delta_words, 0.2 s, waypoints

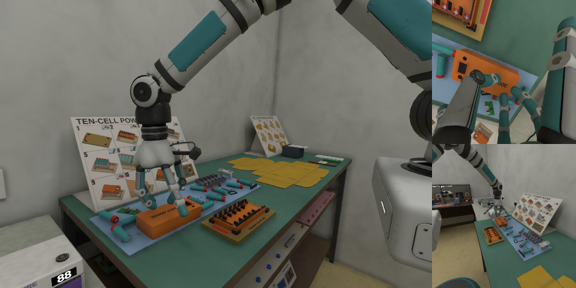R -126 221 481, 7 100 -1, -95 7 -32, 28, tips 0 -22 147, 113 -37 129, 13 17 146, -13 18 146, -113 -37 129. Base. Camera 305, 1 16 99, 100 -3 0

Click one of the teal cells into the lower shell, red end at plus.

R left 35 near 15 tipaway 1 ccw 9 open 1t500500500i499500501m500500500r500500500l500501499 B500500500
